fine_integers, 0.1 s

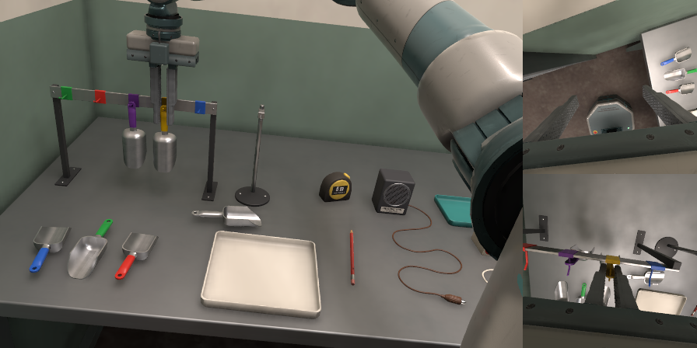R 585 -638 196, 0 0 -100, -99 -15 0, 15. L 688 -92 317, 0 0 -100, 0 -100 0, 128. Camera 271 155 543, 11 -87 -48, -98 -18 10
58521,-63789,19617,-23794,20473,-48,1515,68761,-9213,31738,-31390,3,44,12800

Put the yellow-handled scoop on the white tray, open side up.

58301,-62506,20454,-23861,20528,-24,19,68733,-9191,31774,-31405,3,16,12800
